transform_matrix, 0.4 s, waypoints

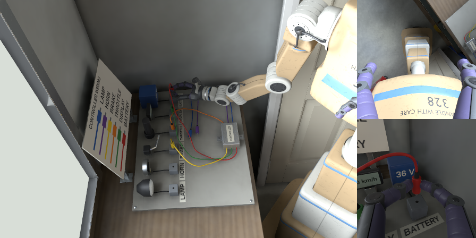R 121 -771 954, 28 -95 -17, -96 -28 -2, 8, tips 0 -13 145, 0 12 146. L 284 -3 1446, 0 0 -100, 0 -100 0, 126, tips 0 75 146, 0 -74 147. Base. Camera 851 -1 2090, -42 -45 -79, -63 77 -10
right matrix: 0.023 -0.959 0.282 0.121 -0.166 -0.282 -0.945 -0.771 0.986 -0.025 -0.165 0.954; gripper: 0.008; thumb: 0.000 -0.013 0.145; index: 0.000 0.012 0.146
left matrix: 1.000 0.000 -0.001 0.284 0.000 -1.000 0.002 -0.003 -0.001 -0.002 -1.000 1.446; gripper: 0.126; thumb: 0.000 0.075 0.146; index: 0.000 -0.074 0.147
base: 0.000 0.000 0.000

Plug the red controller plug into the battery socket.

right matrix: 0.026 -0.960 0.280 0.121 -0.171 -0.280 -0.945 -0.773 0.985 -0.023 -0.171 0.950; gripper: 0.000; thumb: 0.000 0.002 0.138; index: 0.000 -0.010 0.135
